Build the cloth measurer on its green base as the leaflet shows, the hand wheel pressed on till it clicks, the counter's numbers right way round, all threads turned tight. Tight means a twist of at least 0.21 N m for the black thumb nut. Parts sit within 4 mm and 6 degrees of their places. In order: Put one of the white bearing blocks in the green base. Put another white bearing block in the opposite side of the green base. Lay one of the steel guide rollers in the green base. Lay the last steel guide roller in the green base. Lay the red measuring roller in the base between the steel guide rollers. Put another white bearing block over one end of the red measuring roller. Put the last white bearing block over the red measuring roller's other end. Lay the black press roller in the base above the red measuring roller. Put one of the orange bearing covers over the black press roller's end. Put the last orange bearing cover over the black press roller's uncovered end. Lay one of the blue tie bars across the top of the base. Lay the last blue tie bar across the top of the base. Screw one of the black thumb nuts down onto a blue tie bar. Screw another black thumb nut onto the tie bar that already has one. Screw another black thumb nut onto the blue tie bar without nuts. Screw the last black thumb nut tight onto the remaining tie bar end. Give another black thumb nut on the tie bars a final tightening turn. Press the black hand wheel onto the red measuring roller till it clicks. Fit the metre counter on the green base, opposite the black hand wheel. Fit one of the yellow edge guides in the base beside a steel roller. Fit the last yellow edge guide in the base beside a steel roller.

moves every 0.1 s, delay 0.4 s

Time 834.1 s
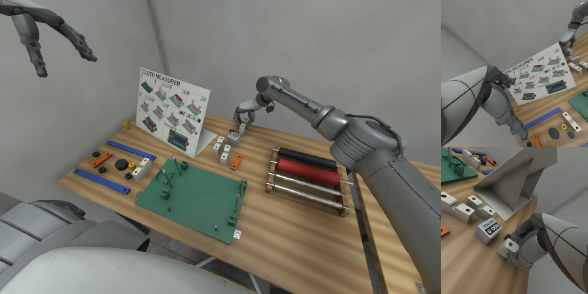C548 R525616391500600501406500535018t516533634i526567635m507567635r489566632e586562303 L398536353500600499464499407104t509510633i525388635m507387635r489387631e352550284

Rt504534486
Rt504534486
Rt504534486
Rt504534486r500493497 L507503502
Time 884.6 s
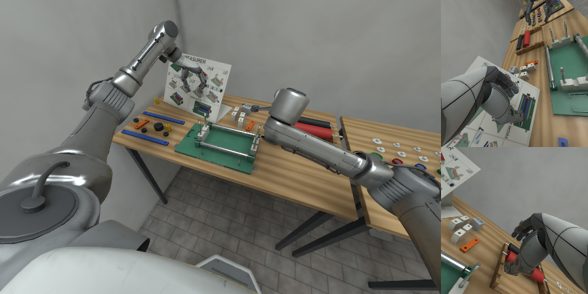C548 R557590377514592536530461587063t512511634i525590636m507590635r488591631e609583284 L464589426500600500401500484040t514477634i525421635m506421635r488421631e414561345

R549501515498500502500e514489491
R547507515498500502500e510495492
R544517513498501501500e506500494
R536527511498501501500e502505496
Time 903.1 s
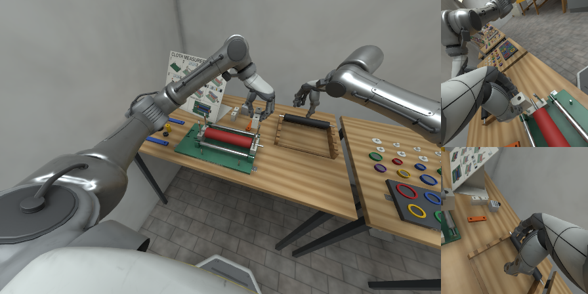C548 R581589382500600500484500599064t512511634i525591636m507591636r489592631e625553278 L531585362500600501409500541018t516468634i524433635m507434635r488435631e436573348

L500499499499500500500t502465485
Lt502465485
Lt502465485
L499501499t502465485
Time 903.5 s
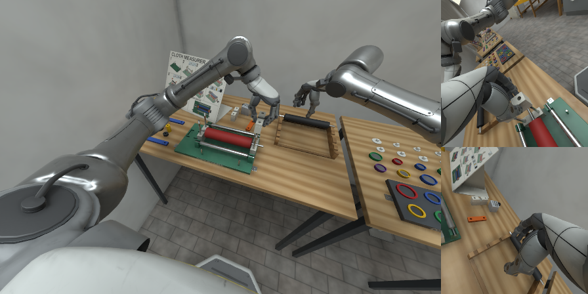C548 R581589382500600500484500599064t512511634i525591636m507591636r489592631e625553278 L532586358500600500409500542018t516468634i524433635m507434635r488435631e437574348

L499504499t502465485
L499505500501499499500t502465485
L499504500t502465486
L499504499t502465486
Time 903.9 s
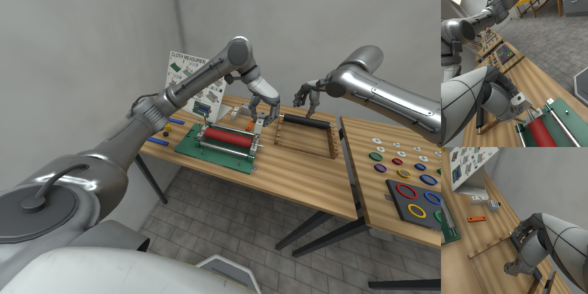C548 R581589382500600501484500599064t512511634i525591636m507591636r489592631e625553278 L532586358500600500409500542018t516468634i524433635m507434635r488435631e437574348

L500504498t502465486
L500505499t502465485
L499505499t502465485
L499504499t502465486
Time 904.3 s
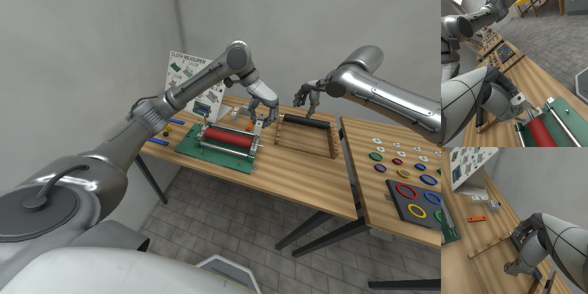C548 R581589382500600500484500599064t512511634i525591636m507591636r489592631e625553278 L532589358501600500409500541018t516468634i524433635m507434635r488435631e436576347

L499504499t502465486m499514494
L500504498t502465486
L500504498t502465485
L500505499t502465485
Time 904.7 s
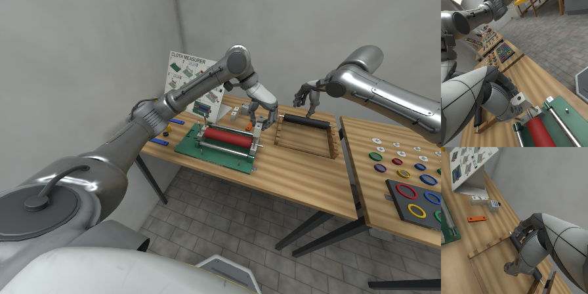C548 R581589382500600500484500599064t512511634i525591636m507591636r489592631e625553278 L532591358501600500409500541018t516468634i524433635m507434635r488435631e435578346

L500505499t502465485r501504499
Lt502465485
Lt502465485m499514493
L499499499t502465485r500505498
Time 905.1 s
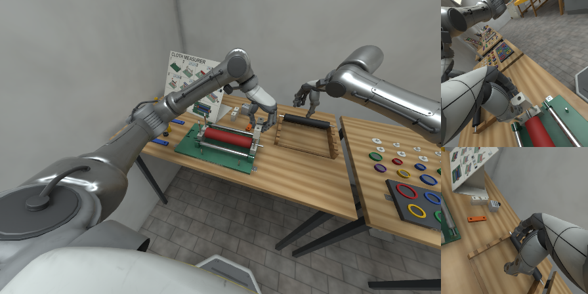C548 R581589382500600500484500599064t512511634i525591636m507591636r489592631e625553278 L532594358501600500409500541018t516468634i524433635m507434635r488435631e435579346

Lt502465485
Lt502465485
Lt502465485
Lt502465485
Lt502465485
Lt502465485
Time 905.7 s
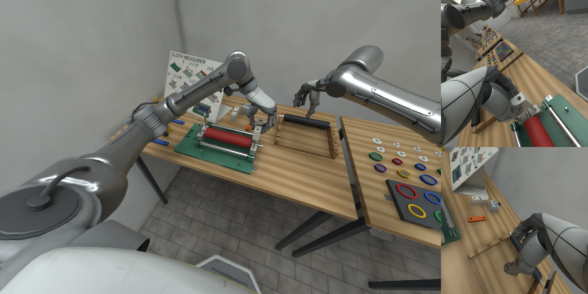C548 R581589382500600500484500599064t512511634i525591636m507591636r489592631e625553278 L532595358501600500409500541018t516468634i524433635m507434635r489435631e435580346

Lt502465485
Lt502465485
Lt502465485
L500504500t502465485
L500513500t502465485r500504499
L499521499500500501500t502465485
L499525499t502465485
L499525499t502465485r500505498
L499520499t501465485
L499512499t500482494i499509497m499507497r500503499
